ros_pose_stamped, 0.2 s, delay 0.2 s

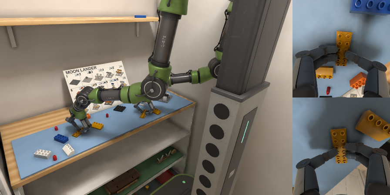R 388 73 17, -1 0 -100, -79 -61 0, 16, tips 0 -16 130, 12 16 131, -12 16 131. L 452 461 17, 0 0 -100, 90 43 0, 15, tips 0 17 130, 12 -16 130, -12 -16 130. Base. Camera -391 725 626, 68 -58 -44, -64 -77 3
right_pose: {position: {x: 0.3877, y: 0.0730, z: 0.0174}, orientation: {x: 0.897, y: -0.443, z: -0.003, w: 0.000}}
right_gripper: {position: 0.0155}
right_thumb: {thumb_x: 0.0000, thumb_y: -0.0165, thumb_z: 0.1298}
right_index: {index_x: 0.0115, index_y: 0.0162, index_z: 0.1309}
right_middle: {middle_x: -0.0115, middle_y: 0.0161, middle_z: 0.1306}
left_pose: {position: {x: 0.4524, y: 0.4607, z: 0.0172}, orientation: {x: -0.534, y: -0.846, z: -0.001, w: 0.001}}
left_gripper: {position: 0.0153}
left_thumb: {thumb_x: 0.0000, thumb_y: 0.0167, thumb_z: 0.1295}
left_index: {index_x: 0.0115, index_y: -0.0158, index_z: 0.1304}
left_middle: {middle_x: -0.0115, middle_y: -0.0155, middle_z: 0.1304}
base: {forward: 0.0000, left: 0.0000, turn_left: 0.000}

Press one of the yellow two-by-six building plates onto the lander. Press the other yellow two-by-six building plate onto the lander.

right_pose: {position: {x: 0.3876, y: 0.0731, z: 0.0175}, orientation: {x: 0.897, y: -0.442, z: -0.004, w: 0.000}}
right_gripper: {position: 0.0000}
right_thumb: {thumb_x: 0.0000, thumb_y: -0.0115, thumb_z: 0.1271}
right_index: {index_x: 0.0115, index_y: 0.0126, index_z: 0.1290}
right_middle: {middle_x: -0.0115, middle_y: 0.0125, middle_z: 0.1287}
left_pose: {position: {x: 0.4525, y: 0.4608, z: 0.0171}, orientation: {x: -0.534, y: -0.846, z: -0.001, w: 0.001}}
left_gripper: {position: 0.0000}
left_thumb: {thumb_x: 0.0000, thumb_y: 0.0118, thumb_z: 0.1273}
left_index: {index_x: 0.0115, index_y: -0.0124, index_z: 0.1295}
left_middle: {middle_x: -0.0115, middle_y: -0.0122, middle_z: 0.1296}
base: {forward: 0.0000, left: -0.0002, turn_left: 0.000}
